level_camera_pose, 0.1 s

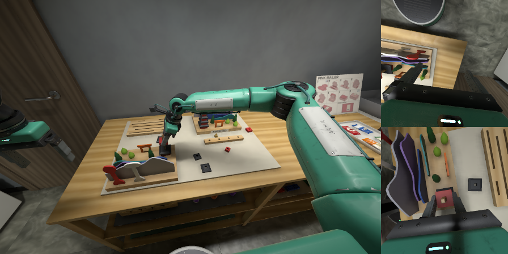R -129 438 438, -42 91 -7, -16 0 99, 39. L -419 312 228, 0 100 0, -99 0 -16, 110. Base. Head -9 39. Camera 567, 0 63 77, 100 0 0
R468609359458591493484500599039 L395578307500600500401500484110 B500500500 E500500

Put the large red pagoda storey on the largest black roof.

R468616359458591493484500599027
